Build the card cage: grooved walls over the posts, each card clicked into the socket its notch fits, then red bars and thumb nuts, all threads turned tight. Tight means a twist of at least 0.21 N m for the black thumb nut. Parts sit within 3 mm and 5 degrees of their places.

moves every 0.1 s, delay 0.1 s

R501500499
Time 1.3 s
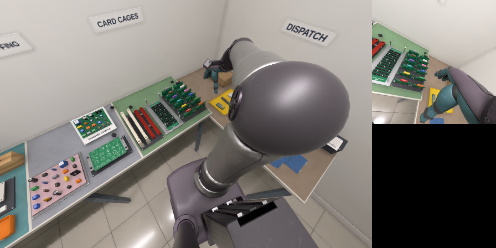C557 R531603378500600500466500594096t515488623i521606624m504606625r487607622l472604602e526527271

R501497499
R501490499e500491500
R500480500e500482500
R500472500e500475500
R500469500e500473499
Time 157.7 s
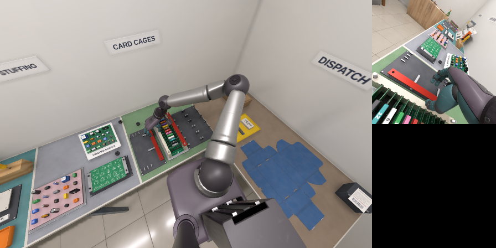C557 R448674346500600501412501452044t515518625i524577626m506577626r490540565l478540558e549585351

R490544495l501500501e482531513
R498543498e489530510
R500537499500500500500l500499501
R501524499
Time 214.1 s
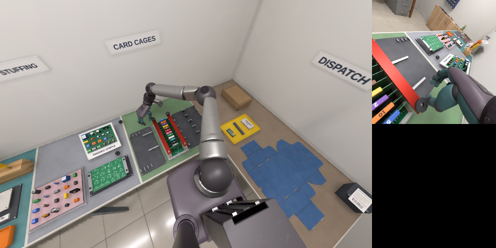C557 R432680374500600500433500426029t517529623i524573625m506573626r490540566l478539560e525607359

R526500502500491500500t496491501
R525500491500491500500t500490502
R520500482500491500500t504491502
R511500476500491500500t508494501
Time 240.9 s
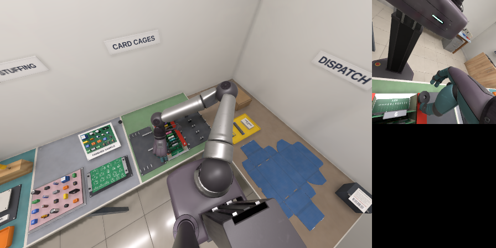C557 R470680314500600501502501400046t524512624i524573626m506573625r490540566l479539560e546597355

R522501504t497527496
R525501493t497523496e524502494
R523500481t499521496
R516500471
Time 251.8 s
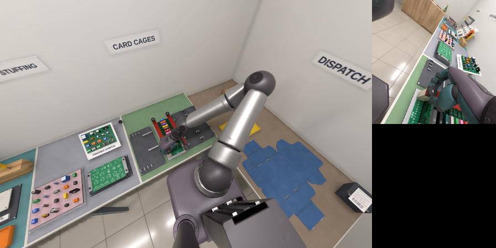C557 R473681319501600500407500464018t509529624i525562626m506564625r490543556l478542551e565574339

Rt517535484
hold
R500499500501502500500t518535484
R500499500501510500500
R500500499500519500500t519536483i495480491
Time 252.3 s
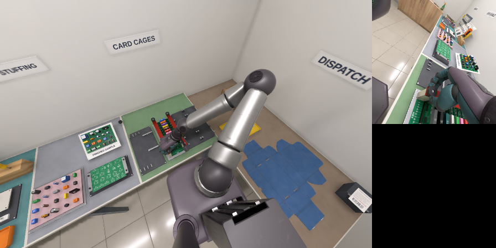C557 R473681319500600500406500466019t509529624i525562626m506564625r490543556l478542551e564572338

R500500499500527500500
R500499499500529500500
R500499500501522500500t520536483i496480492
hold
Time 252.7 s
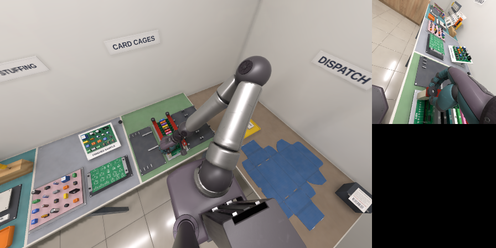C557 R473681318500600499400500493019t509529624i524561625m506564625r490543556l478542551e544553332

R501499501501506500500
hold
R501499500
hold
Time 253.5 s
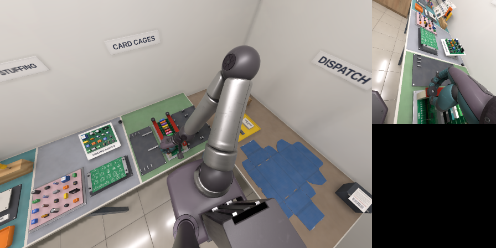C557 R473681318500600500400500506019t508529623i524562625m506564625r490543556l478542551e538550330

R502498501501508500500t501498500i500503500m500502500
R502499501t502496500i499505500m500504500
R502497499500499500500t504490500i500511499m500510500r500499502l500499501
R501494499500494500500t506486500i500515499m500514500r500496503l501497503
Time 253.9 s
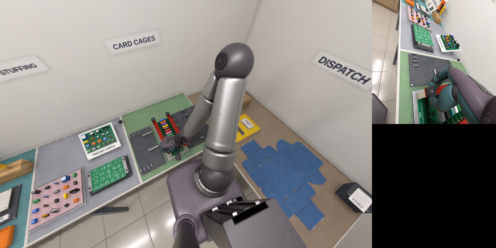C557 R473681319500600500401500515030t509524624i524568626m506569625r490543556l478541551e532547328

R501490499500488500500t505491500i500512499m500509500r500499505l501498505
R501487498500483500500t504497501i499504500m500503500r500499503
R501485499500480500500r500501505l500500502
R501484500500478500500l500500502
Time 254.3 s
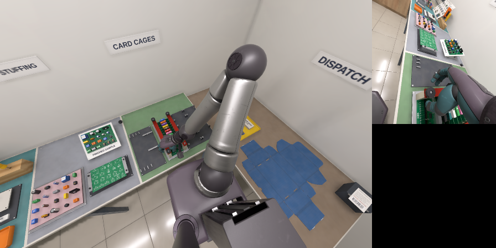C557 R473677318500600499400500498048t514515624i524578625m506578625r490541561l479539556e546550328

R501482502501478500500i500499500
R501481503501478500500r500500502l500500502
R501481502501478500500
R501482500500478500500l501500502
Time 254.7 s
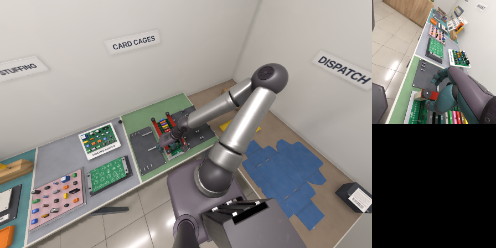C557 R473672319501600500403501477047t515516625i524577625m506577625r490541564l478539558e565563331

R501484499500480500500r500499501
R501487499499483500500
R500491499499488500500r500499501
R500495499
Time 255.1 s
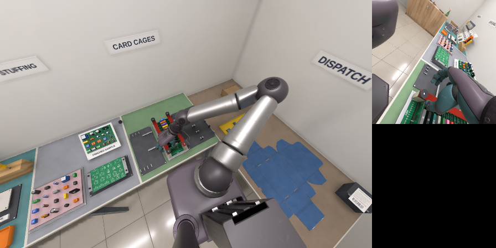C557 R473667319500600500410501456047t515516625i524577625m506577625r490540566l479539559e575576333

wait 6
R500500499
hold
hold
B499505500
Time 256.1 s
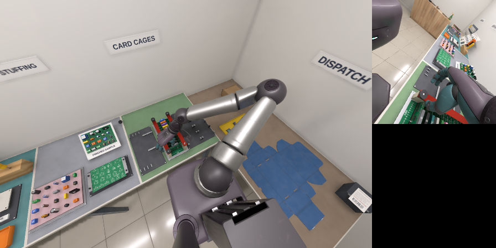C557 R473667319501600500412500453047t515516625i524577625m506577625r490540566l479539559e576579334

B497517500
B495532500
B493544501
R497500497 B493546501
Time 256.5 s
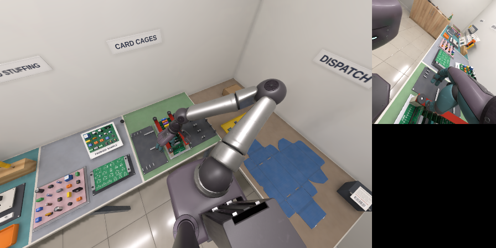C557 R472667319500600500412500453047t515516625i524577625m506577625r490540566l479539559e572578333

B494538501
B497521500
R504499501500500501500
hold
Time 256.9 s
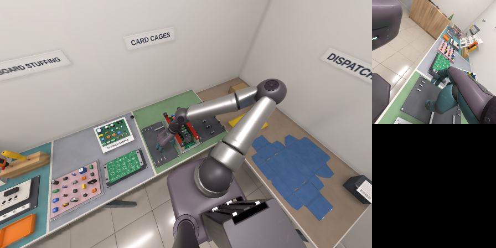C556 R474667319501600500412501453047t515516625i524577625m506577625r490540566l479539559e578578335

hold
hold
hold
hold
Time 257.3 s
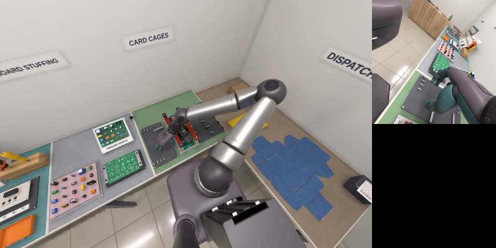C557 R473667319500600500412500452047t515516625i524577625m506577625r490540566l479539559e576579334

hold
hold
R490500509500503500500
R477500521500507500500
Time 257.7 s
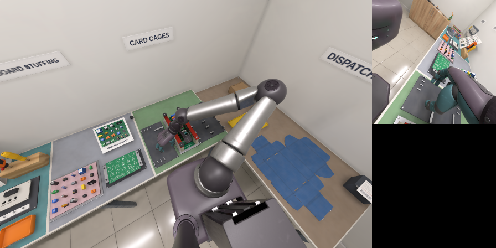C557 R473667319500600500412500453047t515516625i524577625m506577625r490540566l479539559e576579334

R462500536500512500500
R451500547500516500500
R444500554500518500500
R440499557501519500500e444493523
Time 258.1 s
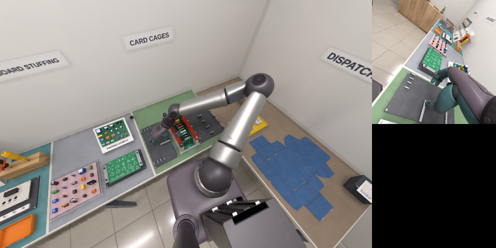C557 R461667331500600499406500465047t515516625i524577625m506577625r490540566l479539559e567577340

R439499557501519501500
R438499558501520501500
R439499558501520501500
R438499559501520500500
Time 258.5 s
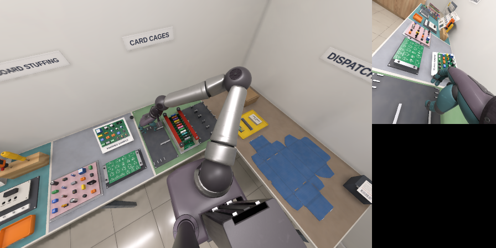C557 R441667350500600499401500486047t515516625i524577625m506577625r490540566l479539559e548575347

R439499558501520500500
R439499559501520501500e438509509
R439499559501520501500e438514507
R439499559501520501500e437520505
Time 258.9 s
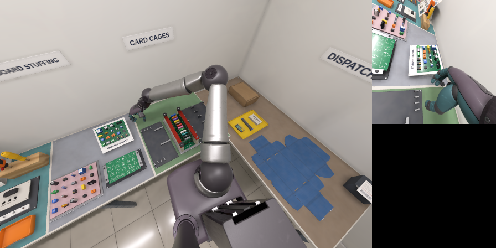C557 R418667372500600499401500511047t515516625i524577625m506577625r490540566l479539559e523577351

R439500559501519500500
R440501557501519500500
R445509553501518500500
R453520546501516501500
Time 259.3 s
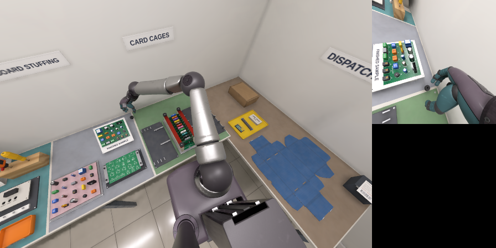C557 R401667388500600499404501529047t515516625i524577625m506577625r490540566l479539559e507583352

R467534533501512501500
R481545521
R492552510501504500500
R498554504
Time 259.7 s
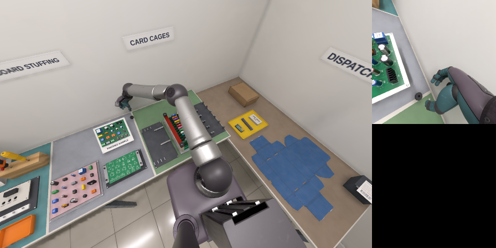C557 R390678399500600499409500541047t515516625i524577625m506577625r490540566l479539559e491597350

R501550500
R502542499
R502527499
hold
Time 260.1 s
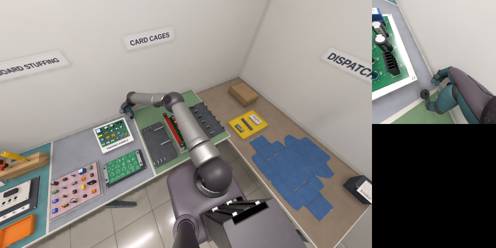C557 R389695399500600500409500542047t515516625i524577625m506577625r490540566l479539559e486609349

hold
hold
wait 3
R502498500
R503498500
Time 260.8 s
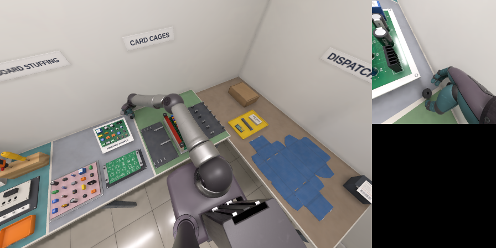C557 R389696400500600500409500542047t515516625i524577625m506577625r490540566l479539559e486610349

hold
hold
hold
R501506499
R501512498
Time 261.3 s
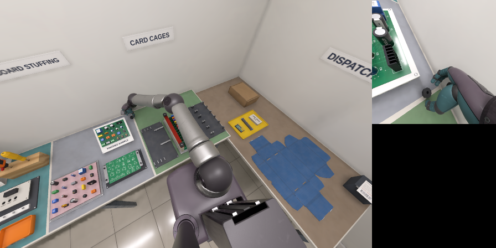C557 R389696400500600500409500542047t515516625i524577625m506577625r490540566l479539559e486610350

R501518498
R501518498t500506500i500494500m500494500
R501512499t500512500i500488500m500488500
Rt500512500i500488500m500488500
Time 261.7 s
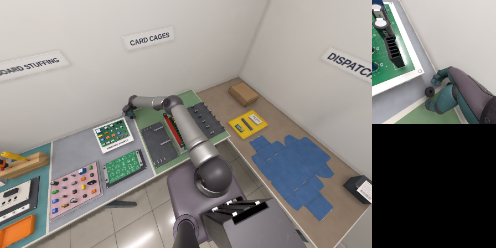C557 R389701399500600500409500542044t515517625i524576625m506576625r490540566l479539559e485613349

Rt501503499i500499499m500499499
Rt501509498i500496499m500496499r500500498l500500499
Rt501515496i499493498m500494498r500500497l500500497
R502497499t501517496i499491499m500492498
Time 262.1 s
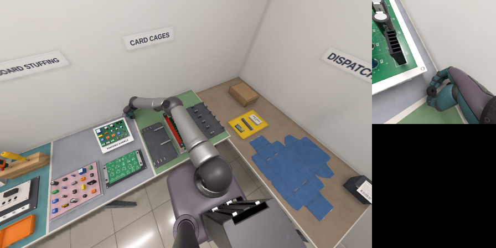C557 R389703400500600500409500542026t515527624i524568625m506567625r490540566l479539559e485615349

R502484499i499491498r500500497l501500497e503494503
R502467499t502515496i499491498m499493498r500500497
R501444500i499490497r500500497l501501498
R502428498r500500497l500500498
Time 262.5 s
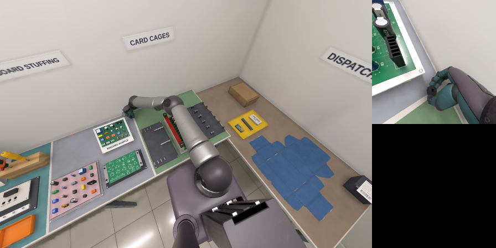C557 R390699399500600500409500542022t515529624i524566625m506565625r490540562l479539556e486612350

R507419496500498500500
R517420492500495500500t503516495r500501497l500500498
R538439483500488500500e550456508
R560462474500482500500
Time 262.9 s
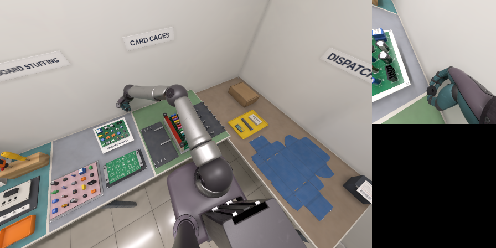C557 R391675399500600500409500540021t515529624i524566625m506564625r491540559l479539553e492595350

R575483467499477500500r499501499l500501499
R582493464499474500500
R583498462499473500500
R583500462500473500500r500501499l500501499
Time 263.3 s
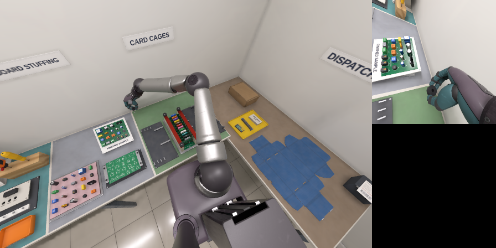C557 R415666388500600500401500516021t515529624i525566625m506564625r490541557l479540552e523584354

R583500462499473500500e584513497
R583500462499473500500
R584500463499473500500
R584500463499473500500
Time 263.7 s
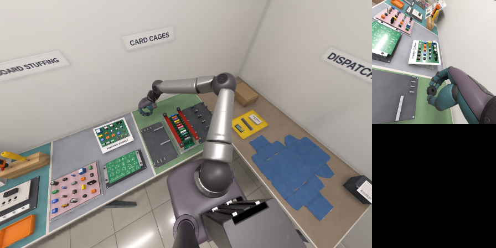C557 R442666376500600501401500486021t515529624i525566625m506564625r490542556l478541551e550587352

R583501463499474500500
R583501462499474500500e567517471
R583501462499473500500
R583501463499473500500
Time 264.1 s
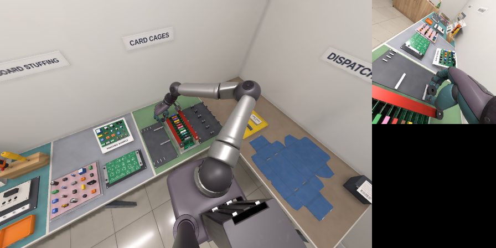C557 R465666366500600501408500461021t515529624i525566625m506564625r490542556l478541551e567590345

R583501463499473500500
R582501463499473500500
R581501463499474500500e545506455
R577502465499475500500e540506455
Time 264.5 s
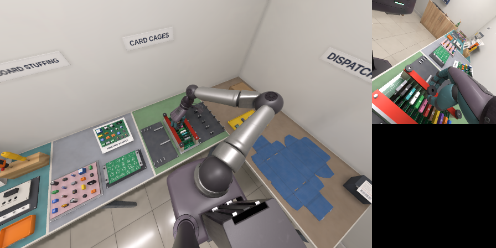C557 R495667353500600501426500433021t515529624i525566625m506564625r490542556l478541551e589594329

R564505470499479500500e531506462
R548510477499484500500e522506472
R528517486e512509486
R514521493500495500500e505511496
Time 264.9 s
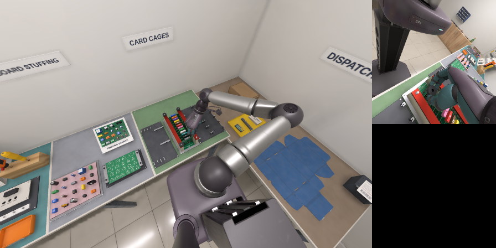C557 R515669344499600500443500418021t515529624i525566625m506564625r490542556l478541551e597596319

R505517497
hold
hold
R500500499500500499500i497490497m501494497r500501499
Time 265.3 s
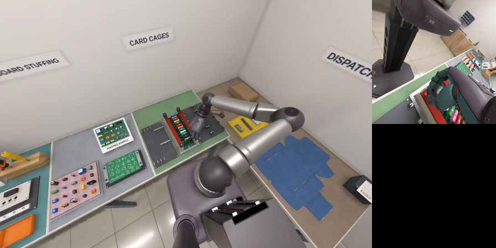C557 R518674343499600500445500416021t515529624i525566625m506564625r490542556l478541551e598598318

hold
hold
R499505500
R498511500t501510497i499492498m500497499
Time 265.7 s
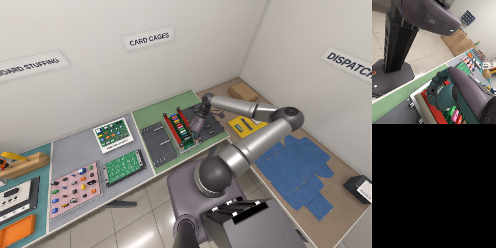C557 R518674343500600500445500416021t515529624i523566625m507564624r490543556l478541551e598598319

R498514500
R498513500
R499508499i499493498
hold
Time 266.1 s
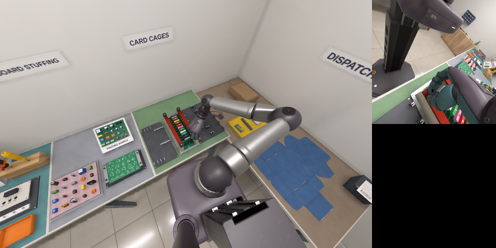C557 R517678344500600500445500416022t515528624i523566625m507565624r490543556l478541551e597599320

hold
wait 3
R499500499
R498500499
hold
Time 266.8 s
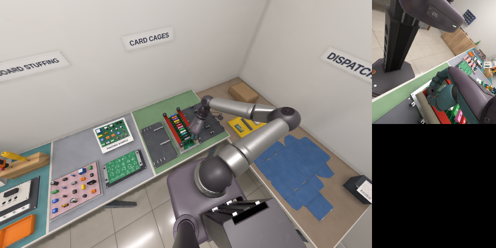C557 R517679344500600500445500416022t515528624i523566625m507565624r490543556l478541551e597600320

hold
hold
R499502499
R499504499500503500500
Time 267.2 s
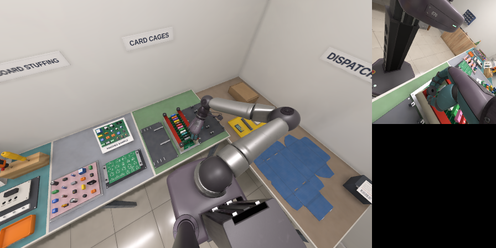C557 R517679344500600500445500416022t515528624i523566625m507565624r490543556l478541551e597600321

R499504499500517500500e510504486
R499503499500533500500
R500502499500545500500t502513497i499493498m499496499
R499501498500548501500t501511498i500494499m499497500
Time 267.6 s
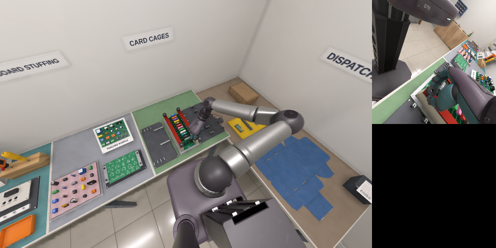C557 R517680344500600500429500430021t515528624i523565625m507563624r490543556l478541551e599601317

R497500497500536501500t501504500i500498500m500499500
R495499496500521501500t501499500i500502500m501502500
R493499496t501498500i499505500m501504500
R492499494t502497499i500507500m500506500
